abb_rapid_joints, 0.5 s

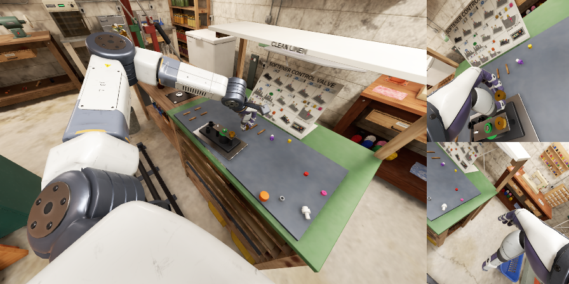R joints 72 111 -22 139 -68 87 -141, 289 -345 1195, 0 0 -100, 100 0 0, 96, tips 15 -12 123, 21 106 124, 4 106 125, -13 107 122, -28 104 102. L joints 116 51 -124 111 64 -52 68, 580 220 990, 1 -1 -100, -100 6 -1, 17, tips 15 -30 124, 24 -62 125, 6 -62 125, -10 -42 56, -22 -41 51. Torso joints 689. Base. Head 37 47. Camera 113 49 1401, 54 41 -73, 60 -80 0
T_ROB_R: MoveAbsJ [72.1,110.6,-22.3,139.3,-68.2,86.5,-141.4], vmax, fine, tool0;
T_ROB_R: g_MoveTo 96.0;
T_ROB_R: Set_thumb [15.0,-12.0,123.1];
T_ROB_R: Set_index [21.1,105.6,124.2];
T_ROB_R: Set_middle [4.0,106.3,125.3];
T_ROB_R: Set_ring [-12.5,106.7,121.6];
T_ROB_R: Set_little [-28.1,104.4,102.2];
T_ROB_L: MoveAbsJ [115.7,51.0,-123.7,111.3,64.4,-52.1,68.0], vmax, fine, tool0;
T_ROB_L: g_MoveTo 17.3;
T_ROB_L: Set_thumb [14.7,-29.7,124.2];
T_ROB_L: Set_index [23.8,-61.8,125.4];
T_ROB_L: Set_middle [5.8,-62.2,124.6];
T_ROB_L: Set_ring [-10.0,-42.4,56.2];
T_ROB_L: Set_little [-21.8,-41.4,51.3];
Set_torso [689.4];
Set_base [0.0,0.0,0.0];
Set_head [37.0,47.0];

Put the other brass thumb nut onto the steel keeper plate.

T_ROB_R: MoveAbsJ [72.0,110.5,-22.3,139.2,-68.2,86.6,-141.4], vmax, fine, tool0;
T_ROB_L: MoveAbsJ [116.1,60.9,-122.8,114.3,59.2,-71.6,88.6], vmax, fine, tool0;
T_ROB_L: g_MoveTo 2.7;
T_ROB_L: Set_thumb [17.2,-48.6,118.1];
T_ROB_L: Set_index [22.3,-51.6,122.0];
T_ROB_L: Set_middle [5.4,-54.5,121.2];
T_ROB_L: Set_ring [-10.4,-41.9,56.7];
T_ROB_L: Set_little [-21.2,-40.6,51.9];
Set_base [0.0,0.1,0.0];
Set_head [36.9,47.0];
